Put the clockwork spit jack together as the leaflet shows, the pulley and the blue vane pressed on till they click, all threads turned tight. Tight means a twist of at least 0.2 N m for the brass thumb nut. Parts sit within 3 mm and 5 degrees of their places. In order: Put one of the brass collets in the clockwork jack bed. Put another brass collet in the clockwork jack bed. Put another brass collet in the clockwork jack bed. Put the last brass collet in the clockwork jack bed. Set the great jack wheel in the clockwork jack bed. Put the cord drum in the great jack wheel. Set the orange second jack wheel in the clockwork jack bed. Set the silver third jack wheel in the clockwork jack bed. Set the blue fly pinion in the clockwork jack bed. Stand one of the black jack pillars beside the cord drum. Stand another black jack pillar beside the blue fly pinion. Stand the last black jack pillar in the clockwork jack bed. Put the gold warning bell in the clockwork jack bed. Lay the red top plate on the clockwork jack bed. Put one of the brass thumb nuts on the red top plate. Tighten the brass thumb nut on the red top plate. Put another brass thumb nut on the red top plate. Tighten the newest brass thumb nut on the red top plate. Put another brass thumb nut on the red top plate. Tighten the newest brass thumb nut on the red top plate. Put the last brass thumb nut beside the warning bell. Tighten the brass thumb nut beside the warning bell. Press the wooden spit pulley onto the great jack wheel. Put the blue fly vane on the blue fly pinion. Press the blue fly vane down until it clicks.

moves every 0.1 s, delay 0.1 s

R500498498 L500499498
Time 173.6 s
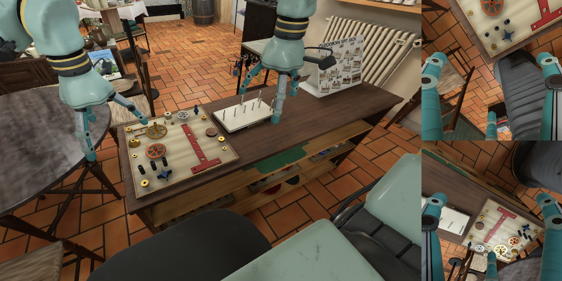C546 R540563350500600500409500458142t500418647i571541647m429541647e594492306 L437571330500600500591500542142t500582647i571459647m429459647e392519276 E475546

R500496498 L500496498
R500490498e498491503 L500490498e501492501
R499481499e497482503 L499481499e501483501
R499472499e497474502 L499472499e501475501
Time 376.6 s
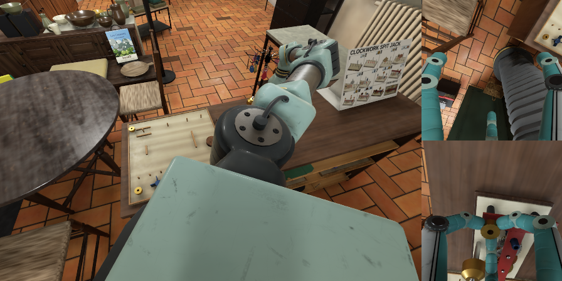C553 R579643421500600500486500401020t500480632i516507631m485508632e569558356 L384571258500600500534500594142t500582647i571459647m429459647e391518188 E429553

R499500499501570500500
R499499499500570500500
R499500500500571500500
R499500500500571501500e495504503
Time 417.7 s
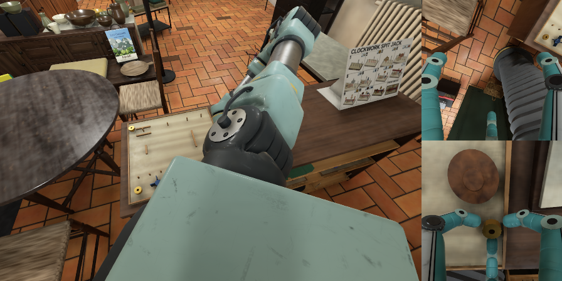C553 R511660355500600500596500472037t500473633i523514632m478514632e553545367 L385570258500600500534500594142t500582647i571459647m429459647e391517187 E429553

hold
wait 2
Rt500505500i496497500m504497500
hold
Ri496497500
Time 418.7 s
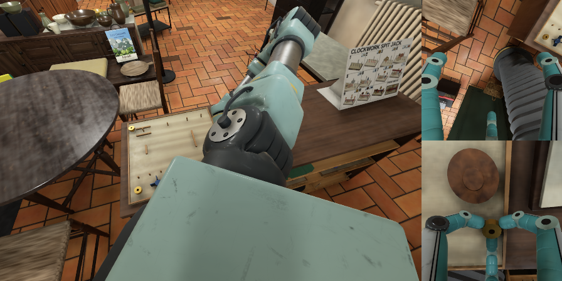C553 R511660355500600500596500472024t500479633i518510633m483510632e553545367 L385569258500600500534500594142t500582647i571459647m429459647e391517188 E429553

Rt500502498i496498498m503498498
Rt500505497i492496495m507496495
hold
R501493499500497500500i493496495
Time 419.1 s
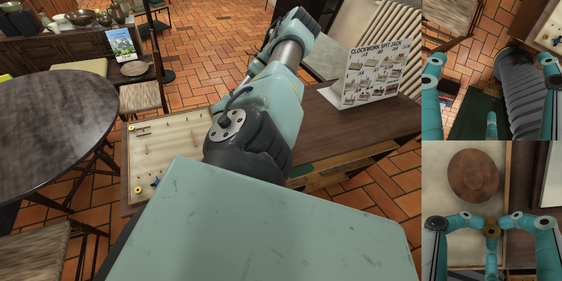C553 R511660355500600500596500472022t500480632i517509633m484509632e553545367 L385569258500600500534500594142t500582647i571459647m429459647e391517188 E429553

R501481499500491500500
R501470499500481500500
R501464500500468500500
R502463503500458500500
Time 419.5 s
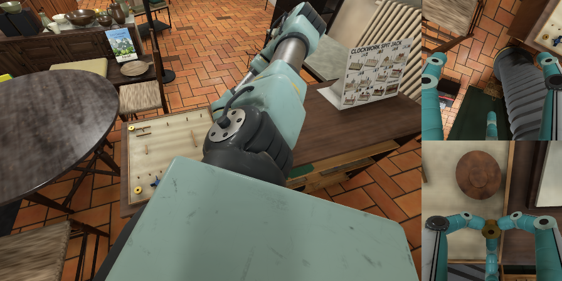C553 R511655355500600500598500482021t500480632i516509632m484509632e555542365 L385570258500600500534500594142t500582647i571459647m429459647e391517187 E429553

R503464508500453500500t500505497i493496496m507496495
R504468515500451500500t500506497i492496495m509495494e507471490
R506472521500451500500t500507496i490495494m510495493e503471491
R508478526500451500500e501475492
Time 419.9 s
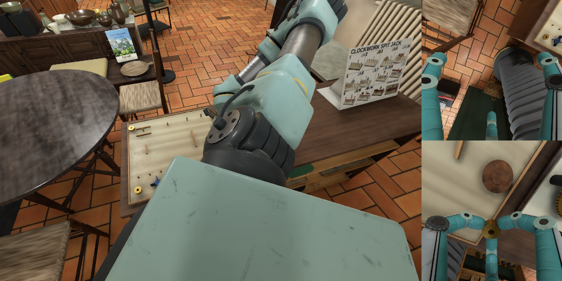C553 R512643358500600500594500533021t500481632i516509632m485509632e559531362 L385569258500600500534500594142t500582647i571459647m429459647e391517188 E429553

R509482530500451500500m509495494
R509485532500451500500t500506497
R510485533500451500500
R510486532500451500500e495486498
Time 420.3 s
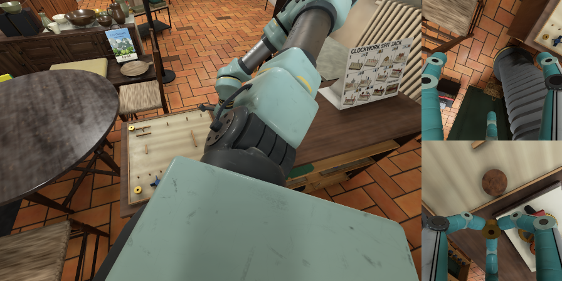C553 R515636368500600500560500580020t500481632i516508632m485509631e558522359 L385569258500600500534500594142t500582647i571459647m429459647e391517188 E429553

R510486532500451500500e497491498
R509488532500452500500
R509490531500454500500
R508497526500457500500
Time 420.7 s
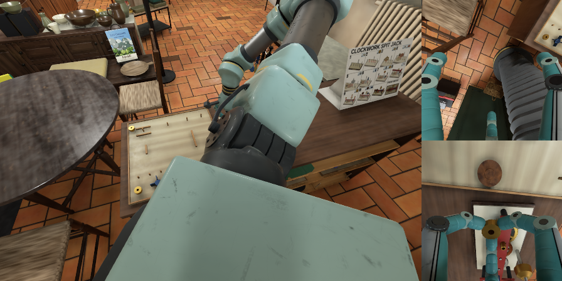C553 R518632379500600500506500600020t500481632i516508632m485509631e557518358 L385569258500600500534500594142t500582647i571459647m429459647e391517188 E429553

R506508519500461500500
R504513511501470500500
R502509505501482500500
R502503501
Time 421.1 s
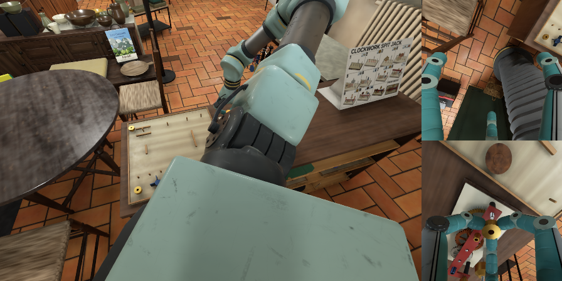C553 R520634387500600500461500592020t500481632i516508632m485509631e556520360 L385569258500600500534500594142t500582647i571459647m429459647e391517187 E429553

hold
Rt500504498i494497496m506496496
hold
hold
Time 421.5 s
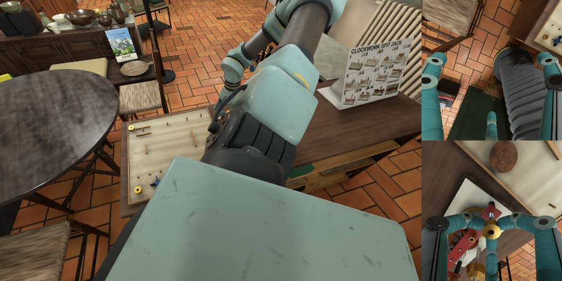C553 R520635388500600500454500589021t500481632i516508632m485509631e555521360 L385569258500600500534500594142t500582647i571459647m429459647e391517187 E429553

R500504499t500504498
R501509499
R501512499
R501511499
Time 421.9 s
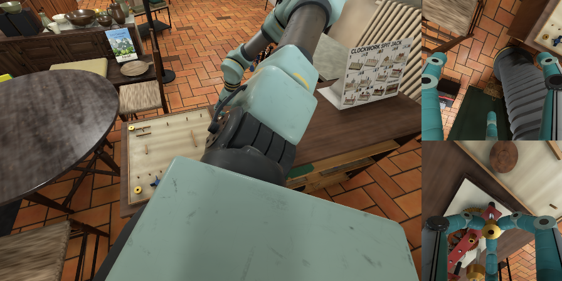C553 R520637388500600500455500589021t500480632i516509632m484508631e555522361 L385569258500600500534500594142t500582647i571459647m429459647e391517187 E429553

R500510500
R501510499
R500507499
hold
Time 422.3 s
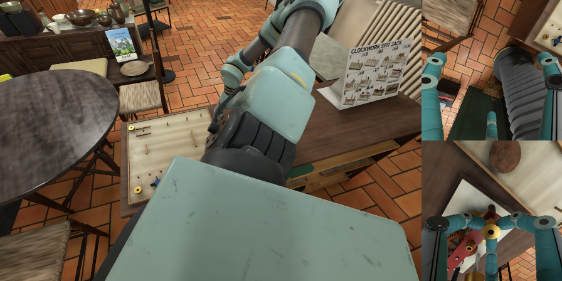C553 R520641388500600500455500589021t500480632i516509632m484508631e554525362 L385569258500600500534500594142t500582647i571459647m429459647e391517187 E429553

hold
R501499499500509500500t500505498i492496496m508496495
R501499499500521500500t500506497i491496495m509495494
R501500499500540500500
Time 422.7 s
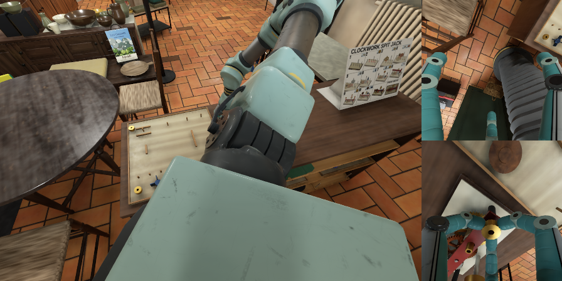C553 R521642388500600500457500590021t500481632i516508631m485509631e554526363 L385569258500600500534500594142t500582647i571459647m429459647e391517188 E429553

R501500499500555500500e504505500
R501499499500565500500i490496495
R501499499500569501500
R501499499500570500500
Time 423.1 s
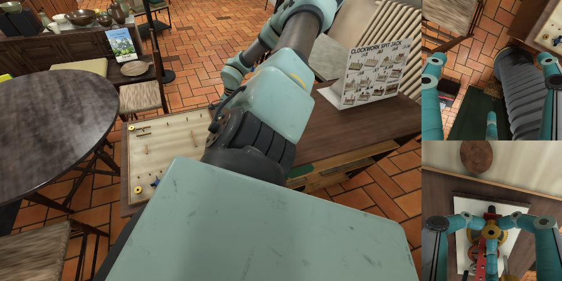C553 R521642388501600500512500599020t500481631i516508631m485509631e555527363 L385569258500600500534500594142t500582647i571459647m429459647e391517188 E429553

R501499498500570500500
R501499498500570500500
R501499498500570500500
R501499498500570500500e502504500
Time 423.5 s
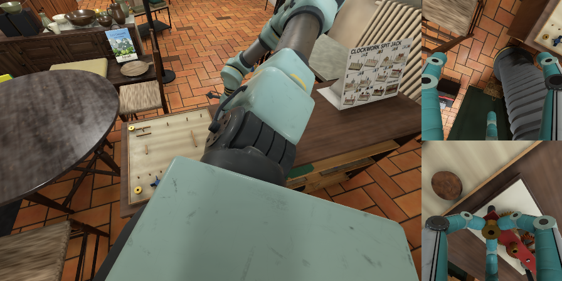C553 R521642388500600500582500557020t500481631i516508631m485509631e555527362 L385570258500600500534500594142t500582647i571459647m429459647e391517188 E429553

R501499498500570500500
R501499498500570500500
R500500498500570500500
R500500498500570499500e501505501
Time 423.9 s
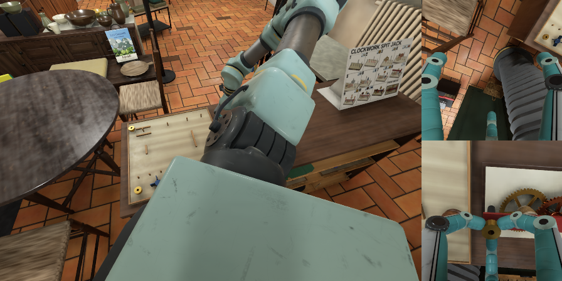C553 R521642388500600499597500477020t500481632i516508631m485509631e556527362 L385570258500600500534500594142t500582647i571459647m429459647e391517187 E429553

R500499498500570499500
R500499498500570500500
R500500498500570500500
R500499498500570500500
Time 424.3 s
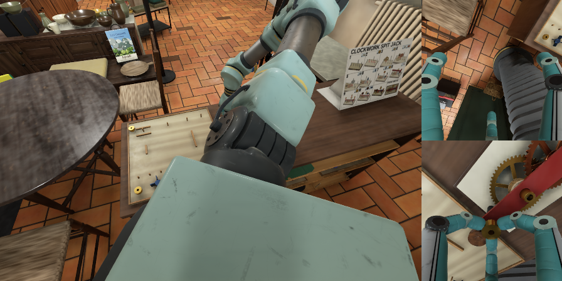C553 R521642387500600500548500412020t500481631i516508631m485509631e556528362 L385570258500600500534500594142t500582647i571459647m429459647e391517187 E429553

R500499499500570500500e502505500
R499499499500570500500
R500500499500570500500
R500500499500569500500
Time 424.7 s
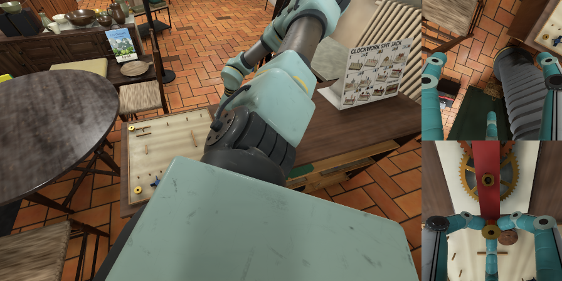C553 R521642387500600500467500406020t500481631i516508631m485509631e557528362 L385569258500600500534500594142t500582647i571459647m429459647e391517187 E429553

R500500499500569500500
R500499500500570500500e503506500
R500499500500570500500
R500500500500570500500
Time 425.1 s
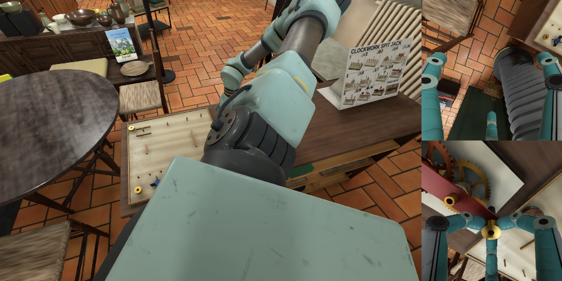C553 R520642388500600500408500461020t500481631i516508631m485509631e558529361 L385569258500600500534500594142t500582647i571459647m429459647e391517188 E429553

R500500500500566500500
R500499499500547500500
hold
hold
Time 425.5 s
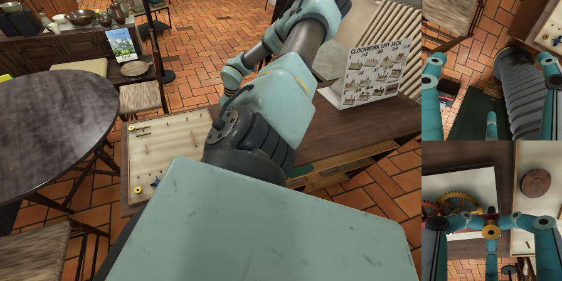C553 R520642388500600500407500536020t500481631i516508631m485509631e558530361 L385569258500600500534500594142t500582647i571459647m429459647e391517188 E429553

hold
hold
R501500499500498500500t500504499i492497496m507495496
R501500499500493500500t500501500i497499499m503498499
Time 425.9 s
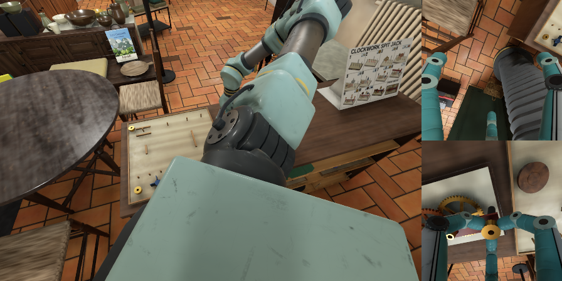C553 R520642388500600500409500542020t500481631i516508631m485509631e559530361 L385569258500600500534500594142t500582647i571459647m429459647e391517188 E429553

R501499499500472500500t500499500i501500500m500501500
R501499499501450500500t500498500i502501500m499501500
R501499499501434500500t500497500i503501500m498502500e499502501
R501499499500428500500
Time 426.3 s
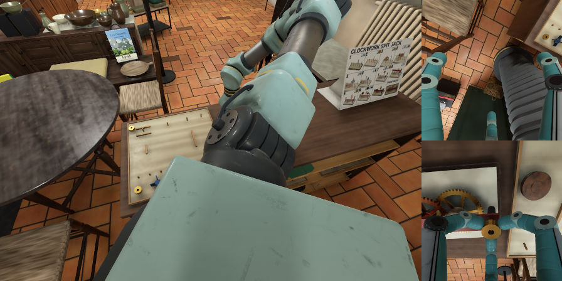C553 R520642388500600500401500516024t500479632i517509632m483509632e558530361 L385569258500600500534500594142t500582647i571459647m429459647e391517188 E429553

R500498499500426500500
R501498499500426500500
R501498499500426500500
R501498499500426500500i501501500m498501500
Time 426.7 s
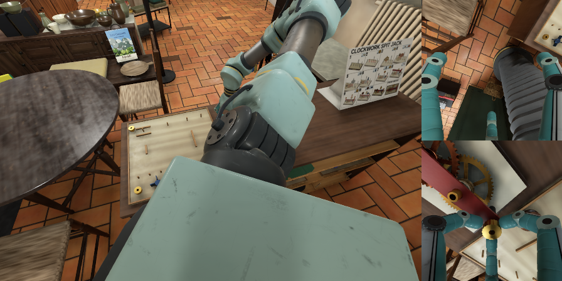C553 R520643388500600500424500435028t500477632i519510632m482510632e558529361 L385569258500600500534500594142t500582647i571459647m429459647e391517187 E429553

R501498499500426500500
R501498499500426500500i501501500e498500501
R500497499500426501500m499501501
R500497498500426501500i501501501
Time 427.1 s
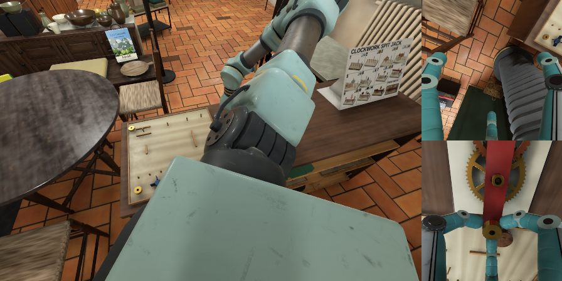C553 R521642388500600500503500400030t500477632i520511632m480511632e556528362 L385569258500600500534500594142t500582647i571459647m429459647e391517187 E429553

R500497498500426500500
R501498498501426500500
R501498499501426500500t500499501e499501501
R501498499500427500500
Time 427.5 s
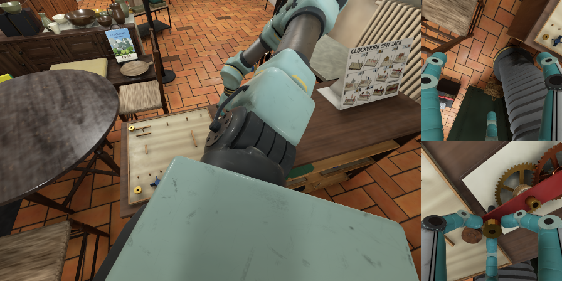C553 R520642388500600500579500439031t500477632i521512633m480512633e555527362 L385569258500600500534500594142t500582647i571459647m429459647e391517187 E429553

R501498499500427500500
R501498499500426500500
R501498499500426500500
R500498499500426500500
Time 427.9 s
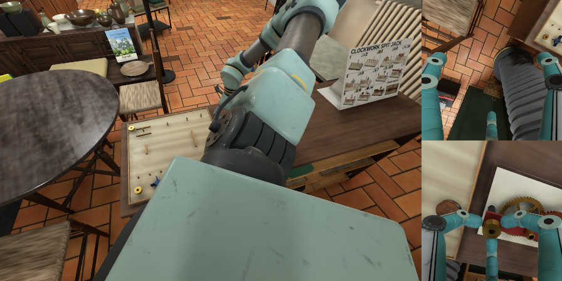C553 R521642388500600500597500523032t500476633i521512633m480512633e555527362 L385569258500600500534500594142t500582647i571459647m429459647e391517187 E429553

R500499498500426500500e499502501
R501499498500426500500
R501499499500426501500
R501498499500426500500
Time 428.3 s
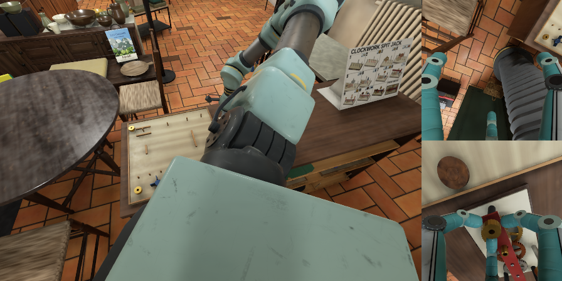C553 R520642388500600500544500590032t500476633i521512633m480512633e555526362 L385570258500600500534500594142t500582647i571459647m429459647e391517187 E429553

R501498499500427500500
R500498499500430500500
R500499499500451500500
R500498499500474500500
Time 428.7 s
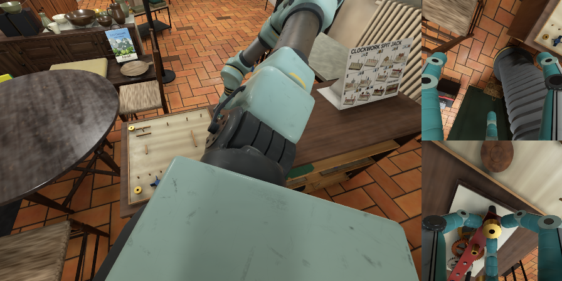C553 R521642388500600500459500591032t500476633i521512633m480512633e554525362 L385569258500600500534500594142t500582647i571459647m429459647e391517187 E429553

hold
hold
hold
R501499499500502500500t500505500i496498500m504498500
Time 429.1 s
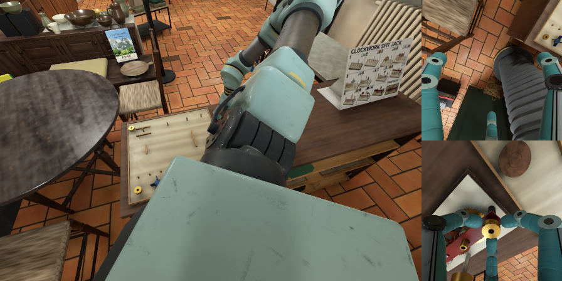C553 R520642388500600500439500580032t500476633i521512633m480512633e553525363 L385569258500600500534500594142t500582647i571459647m429459647e391517187 E429553

R501499499500506500500i495498500e503504500
R501499499500515500500t500505500i495498500m504497500
R500498499500527500500t500499500i495497500m504497500
R500499499500544500500t500499499i499499499m501499499
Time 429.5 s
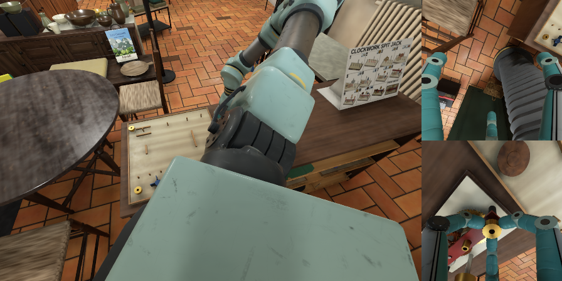C553 R521642388500600500445500584024t500480633i517510633m483510633e554526362 L385569258500600500534500594142t500582647i571459647m429459647e391517187 E429553

R501499499500558500500t500503498i495498497m504497497
R501499498500567500500t500507496i491496493m508495494
R501499498500570500500t500508495i488495492m511493492e502503500
R501498498501571500500t500506496i489495493
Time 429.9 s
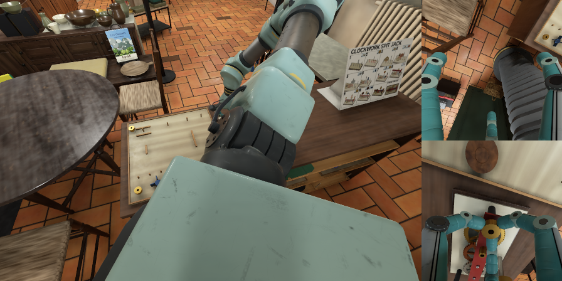C553 R521642388500600499503501600021t500481632i516508632m484510632e554526362 L385570258500600500534500594142t500582647i571459647m429459647e391517187 E429553

R501498498501571500500
R501497498500571500500
R501498498500571500500i489496494
R501498498500571500500e502504500
